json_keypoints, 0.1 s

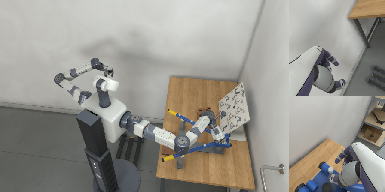R 415 -750 995, 35 -36 -86, -73 -68 -1, 17, tips 15 24 125, 15 69 125, 6 44 74, -10 39 65, -22 39 58. L 441 320 1083, 0 0 -100, -99 15 0, 24, tips 15 -19 124, 15 -74 125, 6 -43 74, -10 -40 66, -21 -39 60. Base. Camera -718 -882 2425, 58 42 -70, 56 -83 -3
{"right": {"points": [373.2, -706.6, 1098.5, 428.4, -737.5, 994.9, 401.3, -762.6, 994.6], "thumb": [15.0, 24.5, 124.6], "index": [15.3, 69.3, 125.4], "middle": [6.2, 43.5, 73.6], "ring": [-10.0, 39.5, 65.1], "little": [-21.8, 39.1, 57.9]}, "left": {"points": [441.2, 320.1, 1202.7, 419.1, 323.6, 1082.8, 462.6, 317.1, 1082.7], "thumb": [14.6, -19.4, 124.5], "index": [15.3, -73.6, 125.2], "middle": [6.3, -43.4, 74.2], "ring": [-10.0, -39.9, 65.5], "little": [-21.1, -38.6, 59.7]}, "base": [0.0, 0.0, 0.000]}

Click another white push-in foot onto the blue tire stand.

{"right": {"points": [371.6, -678.4, 1116.1, 427.2, -703.1, 1011.1, 404.4, -731.9, 1012.2], "thumb": [14.8, 24.6, 124.6], "index": [15.3, 68.3, 125.0], "middle": [6.1, 43.7, 73.9], "ring": [-9.9, 40.5, 66.1], "little": [-20.7, 39.1, 59.3]}, "left": {"points": [441.0, 320.3, 1202.8, 418.9, 323.8, 1082.8, 462.6, 317.2, 1082.7], "thumb": [14.6, -19.6, 124.4], "index": [14.6, -73.8, 125.9], "middle": [6.2, -43.7, 73.7], "ring": [-10.1, -40.0, 65.7], "little": [-20.9, -38.7, 59.2]}, "base": [-0.1, 0.0, 0.000]}
